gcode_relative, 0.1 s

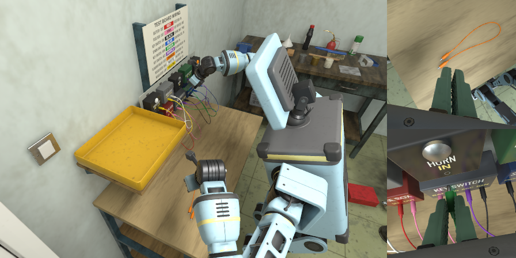R 691 -253 293, 60 2 -80, 3 -100 0, 10. L 352 299 276, 34 -28 -90, -64 -77 0, 4. Base. Camera 143 738 981, 34 -67 -66, -89 -46 1

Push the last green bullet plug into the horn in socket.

T1 G91 G1 X4.6 Y-0.3 Z-0.2 A0.0 B0.0 C0.0 S0.0
T2 G91 G1 X0.0 Y0.0 Z0.0 A0.0 B0.0 C0.0 S6.8
